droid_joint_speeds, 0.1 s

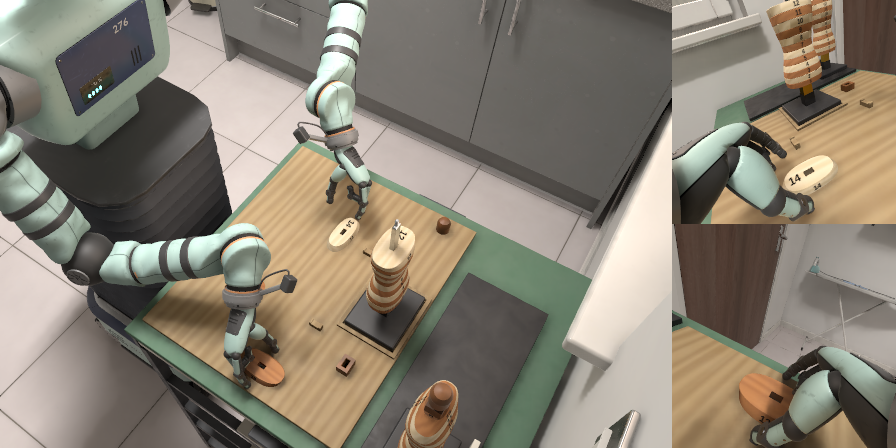R joints 30 4 -19 92 11 -129 162, 534 -204 24, 45 -1 -89, -1 -100 0, 42, tips 13 2 105, 13 76 105, 6 37 62. L joints 60 64 -75 116 42 -47 109, 488 128 67, -2 -45 -89, -100 3 1, 34, tips 13 -7 105, 13 -72 106, 6 -36 63. Torso joints 227. Base. Camera 856 -448 983, -32 48 -82, 83 55 -1

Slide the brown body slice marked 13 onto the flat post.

[0.00, 0.00, 0.00, 0.00, 0.00, 0.00, 0.00, 0.54, 0.000, 0.014, 0.000, -0.002, -0.017, 0.000, 0.000, 0.000, 0.000, 0.00, 0.00, 0.00, 0.00, 0.00, 0.00, 0.00, 0.57, 0.000, 0.000, 0.000, 0.000, 0.000, 0.000, 0.000, 0.000, 0.000, 0.000, 0.000, 0.000, 0.00]
